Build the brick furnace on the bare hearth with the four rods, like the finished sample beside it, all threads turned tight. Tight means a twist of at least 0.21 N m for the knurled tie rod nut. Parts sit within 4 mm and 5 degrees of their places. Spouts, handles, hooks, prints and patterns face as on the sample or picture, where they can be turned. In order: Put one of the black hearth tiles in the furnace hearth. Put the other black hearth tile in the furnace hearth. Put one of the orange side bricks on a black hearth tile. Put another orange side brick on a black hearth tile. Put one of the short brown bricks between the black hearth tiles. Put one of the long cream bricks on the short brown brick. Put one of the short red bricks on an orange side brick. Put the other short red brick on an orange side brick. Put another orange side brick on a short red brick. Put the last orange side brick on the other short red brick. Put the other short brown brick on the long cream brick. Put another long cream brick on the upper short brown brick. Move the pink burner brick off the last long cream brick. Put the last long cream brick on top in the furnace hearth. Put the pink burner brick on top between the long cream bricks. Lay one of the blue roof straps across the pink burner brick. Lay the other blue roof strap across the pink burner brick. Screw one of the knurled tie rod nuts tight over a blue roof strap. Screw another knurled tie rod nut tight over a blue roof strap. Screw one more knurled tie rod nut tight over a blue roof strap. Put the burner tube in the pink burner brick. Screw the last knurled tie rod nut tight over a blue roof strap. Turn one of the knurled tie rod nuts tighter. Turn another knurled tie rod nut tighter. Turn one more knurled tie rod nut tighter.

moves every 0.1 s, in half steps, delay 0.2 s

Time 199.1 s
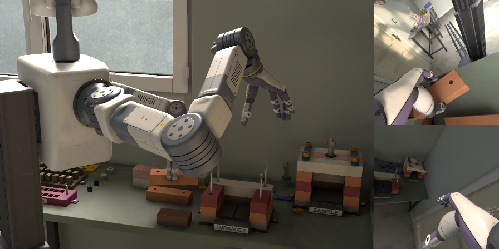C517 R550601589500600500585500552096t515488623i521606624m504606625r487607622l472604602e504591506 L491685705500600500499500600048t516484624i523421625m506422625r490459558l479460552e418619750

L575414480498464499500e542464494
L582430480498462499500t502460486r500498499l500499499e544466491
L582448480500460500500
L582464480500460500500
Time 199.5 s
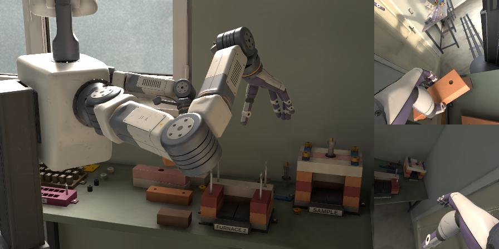C517 R550601589500600500585500552096t515488623i521606624m504606625r487607622l472604602e504591506 L503666702499600500477500597048t516484624i523421625m506422625r490459557l478459552e425611750

L584474478501458498500
L582482477501460498500
L584484478501460498500
L584484478501460498500
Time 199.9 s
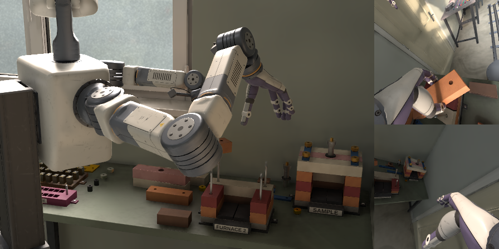C517 R550601589500600500585500552096t515488623i521606624m504606625r487607622l472604602e504591506 L518658698499600499455500589048t515484624i523421625m506421625r490457556l478459551e434607746

L584484478501458498500e552476467
L584488478501458498500e556476462
L582494480501460498500e556478458
L582506480501460498500
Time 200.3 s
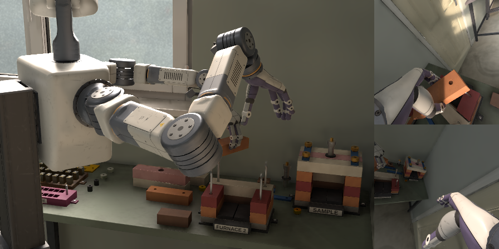C517 R550601589500600500585500552096t515488623i521606624m504606625r487607622l472604602e504591506 L537655693499600500429500571048t514484624i523422625m506421625r490457556l478459551e445604740

L582516480501460498500
L581528479500460500500
L578534479500462500500
L563536484501468498500
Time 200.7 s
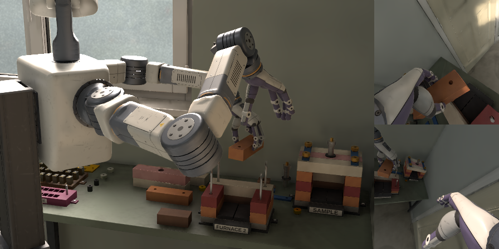C517 R550601589500600500585500552096t515488623i521606624m504606625r487607622l472604602e504591506 L553656689499600500412500548048t514484624i523422625m506421625r490457556l478459551e457601731

L537536491501480498500
L517528497
hold
hold
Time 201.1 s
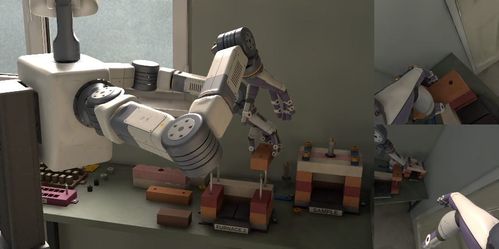C517 R550601589500600500585500552096t515488623i521606624m504606625r487607622l472604602e504591506 L566663686499600499404500528048t514484624i523422625m506421625r490457556l478459551e466604719

hold
hold
L498504499504498498500
L497510498
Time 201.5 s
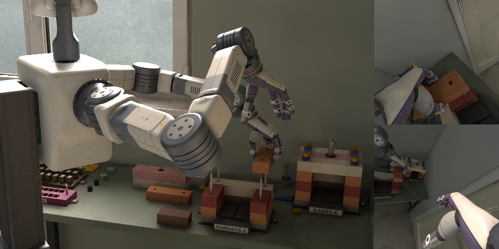C517 R550601589500600500585500552096t515488623i521606624m504606625r487607622l472604602e504591506 L567665686500600499404500528048t514484624i523422625m506421625r490457556l478459551e466605718

L497512498
L498514499501500498500
L500518500
L501524498e504508493
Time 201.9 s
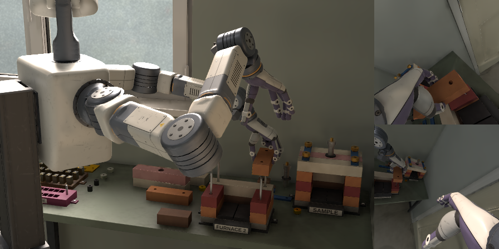C517 R550601589500600500585500552096t515488623i521606624m504606625r487607622l472604602e504591506 L566666685500600501404500527048t514484624i523422625m506421625r490457556l478459551e466606719

L501540498e505516489
L501558498e503530485
L500572500e503540481
L500572500e504540479
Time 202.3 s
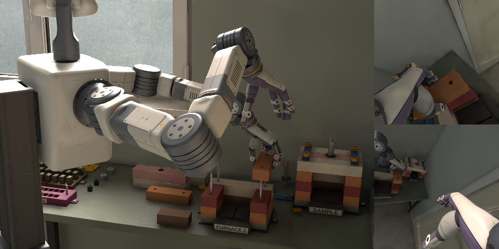C517 R550601589500600500585500552096t515488623i521606624m504606625r487607622l472604602e504591506 L567670685501600501404501527048t514484624i523422625m506421625r490457556l478459551e466608717

L500560500
L499544502
L500526500
L498518499
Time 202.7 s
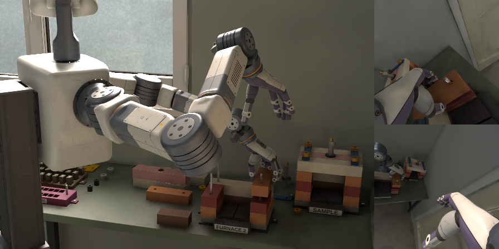C517 R550601589500600500585500552096t515488623i521606624m504606625r487607622l472604602e504591506 L567686685501600501404500527048t514484624i523422625m506421625r490457556l478459551e467616713

hold
L500502500
hold
Lt504460487
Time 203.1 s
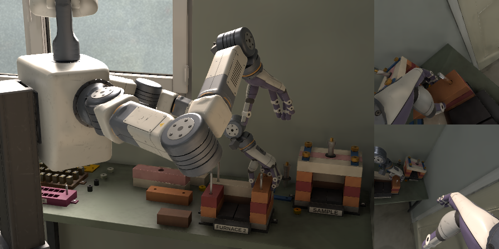C517 R550601589500600500585500552096t515488623i521606624m504606625r487607622l472604602e504591506 L567690685501600501404501527048t514484624i523422625m506421625r490457556l478459551e467618712

hold
L500500500t502479496i499511498m500511497
Lt499500500i500501500m500501500
Lt500502500i500498500m500498500
Lt500503500i500496500m500496500
Lt500511499i500489500m500490500r500501502l500501501
Lt501511500i500489500m500490500r500500504l501502505
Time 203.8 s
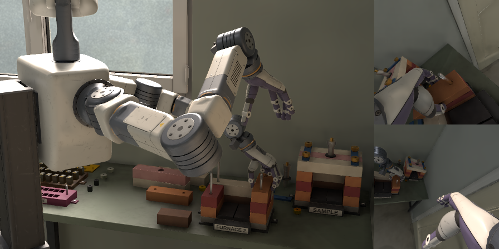C517 R550601589500600500585500552096t515488623i521606624m504606625r487607622l472604602e504591506 L567690685501600501404501527051t514487624i523420625m506420625r490457556l478459551e467618712

Lt501506500i500496500m500496500r500501503l501502505
Lt501500500r500502506l501502504
L500498500t500497500i500503500l500500504
Lr500500503
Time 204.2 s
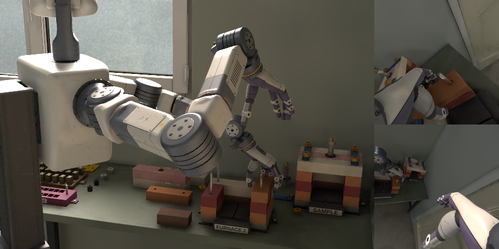C517 R550601589500600500585500552096t515488623i521606624m504606625r487607622l472604602e504591506 L567690685501600501404501527072t515497624i523410625m506411625r490458559l479461555e467618712

L499486502r500500502l500500503
L497468501r500500502
L488446507500506500500
L471428515500516500500r500500501
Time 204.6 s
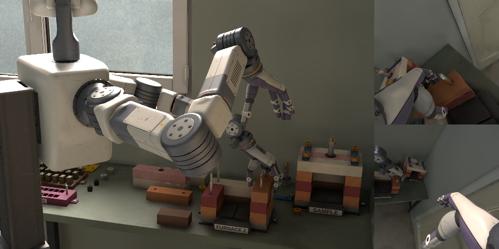C517 R550601589500600500585500552096t515488623i521606624m504606625r487607622l472604602e504591506 L567688686501600501404501527067t515494624i523413625m506412625r490459564l478461559e467618712

L455420525499526502500e462458569
L439422532499534502500e455462573
L431434536499540502500e444472571
L428448537499540502500
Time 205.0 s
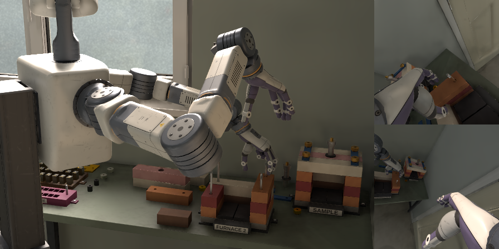C517 R550601589500600500585500552096t515488623i521606624m504606625r487607622l472604602e504591506 L560675689501600501408500538067t515494624i523413625m506412625r490459566l478461560e463611722

L427466538499540502500
L428484537499540502500
L427502538499542502500
L430514538499540502500
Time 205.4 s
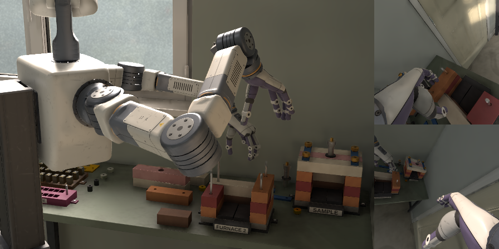C517 R550601589500600500585500552096t515488623i521606624m504606625r487607622l472604602e504591506 L548665695501600501419501559067t515494624i523413625m506412625r490459566l478461560e452607735

L430524538499540502500
L430526538499540502500
L428526537499540502500e460512521
L428524537499540502500
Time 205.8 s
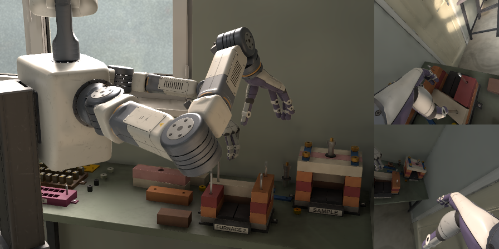C517 R550601589500600500585500552096t515488623i521606624m504606625r487607622l472604602e504591506 L534667703501600501438500579067t515494624i523413625m506412625r490459566l478461560e442612741

L431524536501540503500
L431526536501540503500
L430528538500540500500
L430534538500540500500
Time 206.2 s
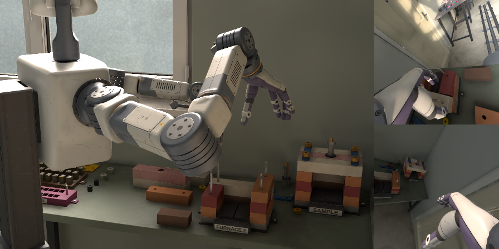C517 R550601589500600500585500552096t515488623i521606624m504606625r487607622l472604602e503591506 L518673711501600500466500594067t515494624i523413625m506412625r490459566l478461560e434614745

L430544538501538503500
L431554536501538503500e477512506
L431568536499538502500e478516505
L433580537500538500500
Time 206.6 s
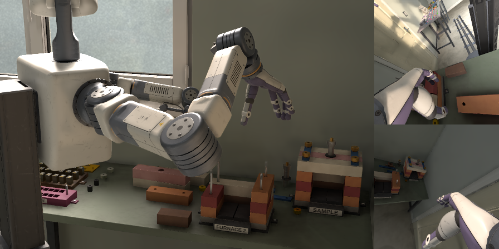C517 R550601589500600500585500552096t515488623i521606624m504606625r487607622l472604602e503591506 L503680718500600500492500600067t515494624i523413625m506412625r490459566l478461560e427617747

L436586535502536501500
L440586533502534501500
L453574524500528500500
L471558515500518500500
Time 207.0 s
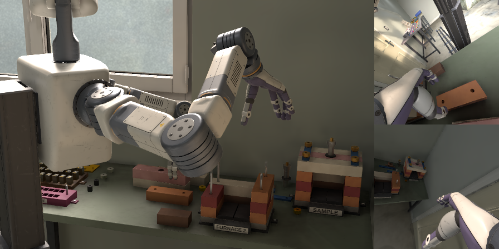C517 R550601589500600500585500552096t515488623i521606624m504606625r487607622l472604602e504591506 L490696725500600500518500598067t515494624i523413625m506412625r490459566l478461560e422622748

L487536506
L497516501
L500504500
hold
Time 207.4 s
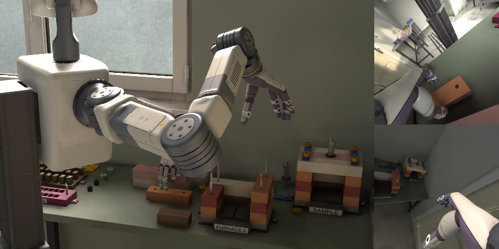C517 R550601589500600500585500552096t515488623i521606624m504606625r487607622l472604602e504591506 L485706728500600500529500596067t515494624i523413625m506412625r490459566l478461560e422627746

hold
L501514498500502500500
L501528498499504502500
L501536498e518510488
L500534500
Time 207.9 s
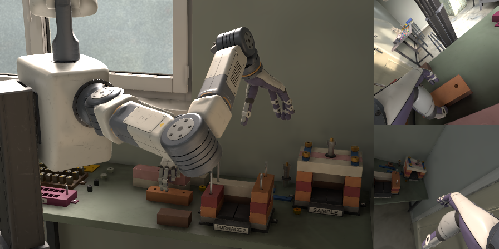C517 R550601589500600500585500552096t515488623i521606624m504606625r487607622l472604602e504591506 L485708728500600500529500596067t515494624i523413625m506412625r490459566l478461560e422627746

L500530500
L498526499
L500516500
hold
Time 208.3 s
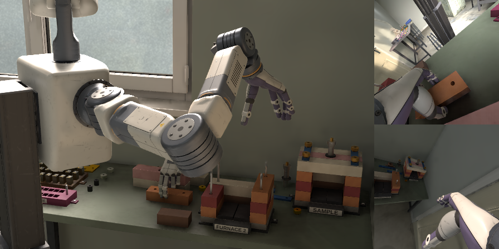C517 R550601589500600500585500552096t515488623i521606624m504606625r487607622l472604602e504591506 L485715728499600499530501595067t515494624i523413625m506412625r490459566l478461560e425630743

hold
hold
Lt500494500i500505500m501505500
hold
Lt500494500i500505500m500505500
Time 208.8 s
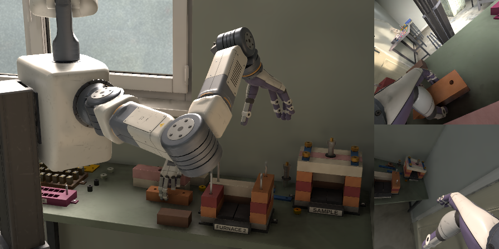C517 R550601589500600500585500552096t515488623i521606624m504606625r487607622l472604602e504591506 L485716728499600500530501595066t515494624i523413625m506412625r490459566l478461560e426631742

Lt500495500i500505500m500505500
Lt500496500i500505500m500505500
Lt500496500i500505500m500505500
Lt500494500i500503500m500503499
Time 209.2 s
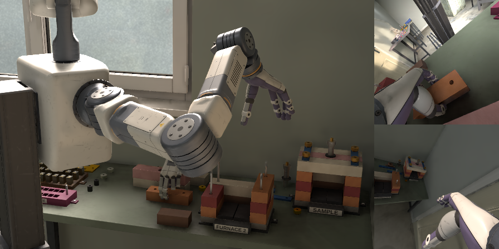C517 R550601589500600500585500552096t515488623i521606624m504606625r487607622l472604602e504591506 L485716728500600500530501595053t515487624i523420625m506419626r490459566l478461560e426631742

Lt501478497i499510499m500510498r500500498l501499498
Lt503463490i499517497m499517495r500500497
Lt504459487i499520496m499519494l501500497
L501490498t504459486i498523495m499522493r500500497l501500497
L501472498r500500497
L508450496500492500500l500500498
